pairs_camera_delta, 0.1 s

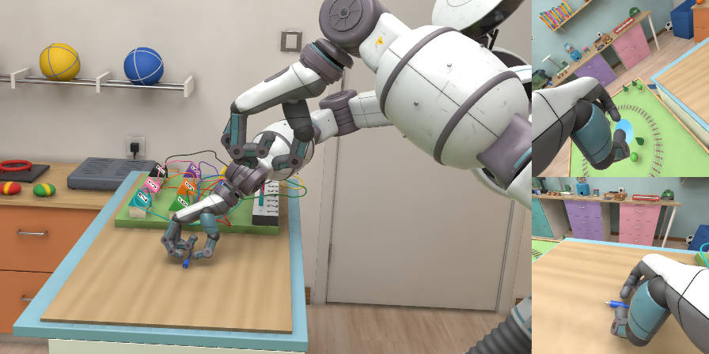R -185 197 1657, -9 97 -22, -99 -7 10, 8, tips 24 38 133, 26 78 135, 9 55 93. L -2 -9 1027, -5 96 29, 99 7 -7, 7, tips 24 -38 133, 26 -78 135, 8 -54 93. Base. Camera 688, 5 -96 -28

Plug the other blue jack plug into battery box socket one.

R: position x=-4 y=+14 z=-3 rotation rx=+0.0 ry=-0.4 rz=+0.0 grip=+1 thumb thumb_x=+0 thumb_y=+0 thumb_z=+0 index index_x=+0 index_y=+0 index_z=+0 middle middle_x=+0 middle_y=+0 middle_z=+0 | L: position x=+0 y=+0 z=+0 grip=+1 thumb thumb_x=+0 thumb_y=+0 thumb_z=+0 index index_x=+0 index_y=+0 index_z=+0 middle middle_x=+0 middle_y=+0 middle_z=+0 | base forward=+0 left=+0 turn_left=+0.0
